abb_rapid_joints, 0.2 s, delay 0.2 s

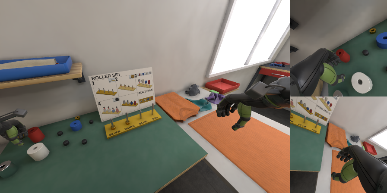R joints 89 76 -50 127 -93 95 -136, 378 -299 231, -1 0 -100, 100 9 -1, 49, tips 14 15 124, 21 79 125, 4 79 125, -13 80 122, -28 81 110. L joints 125 100 -115 109 60 -75 49, 396 556 94, 1 0 -100, -79 -61 -1, 37, tips 14 -21 124, 21 -72 125, 4 -72 126, -12 -73 122, -28 -74 109. Torso joints 352. Base. Head 0 32. Camera 110 1 495, 85 0 -52, 0 -100 0
T_ROB_R: MoveAbsJ [88.5,76.5,-49.6,127.4,-92.5,95.4,-136.1], vmax, fine, tool0;
T_ROB_R: g_MoveTo 49.3;
T_ROB_R: Set_thumb [14.5,14.7,124.2];
T_ROB_R: Set_index [21.4,79.1,125.3];
T_ROB_R: Set_middle [3.6,79.0,125.2];
T_ROB_R: Set_ring [-12.8,79.7,121.7];
T_ROB_R: Set_little [-27.8,81.3,109.7];
T_ROB_L: MoveAbsJ [125.5,99.8,-115.5,108.8,60.0,-75.2,48.9], vmax, fine, tool0;
T_ROB_L: g_MoveTo 36.7;
T_ROB_L: Set_thumb [14.5,-20.7,124.0];
T_ROB_L: Set_index [21.4,-72.3,125.3];
T_ROB_L: Set_middle [4.2,-72.4,125.6];
T_ROB_L: Set_ring [-12.1,-72.6,121.6];
T_ROB_L: Set_little [-27.8,-74.4,109.2];
Set_torso [352.0];
Set_base [0.0,0.0,0.0];
Set_head [0.1,31.5];

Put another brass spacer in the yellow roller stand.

T_ROB_R: MoveAbsJ [88.6,76.4,-49.6,127.3,-92.6,95.4,-136.1], vmax, fine, tool0;
T_ROB_R: g_MoveTo 49.6;
T_ROB_R: Set_thumb [14.5,14.5,124.3];
T_ROB_R: Set_index [21.3,78.9,125.3];
T_ROB_R: Set_middle [3.6,78.6,125.2];
T_ROB_R: Set_ring [-12.7,79.5,121.8];
T_ROB_R: Set_little [-27.7,81.1,109.7];
T_ROB_L: MoveAbsJ [122.3,101.0,-114.2,97.8,59.2,-71.0,45.3], vmax, fine, tool0;
T_ROB_L: g_MoveTo 37.1;
T_ROB_L: Set_thumb [14.6,-20.2,123.9];
T_ROB_L: Set_index [21.4,-72.2,125.3];
T_ROB_L: Set_middle [4.3,-72.4,125.6];
T_ROB_L: Set_ring [-12.1,-72.7,121.6];
T_ROB_L: Set_little [-27.8,-74.6,109.1];
Set_base [-0.1,0.2,0.0];
Set_head [0.3,31.6];
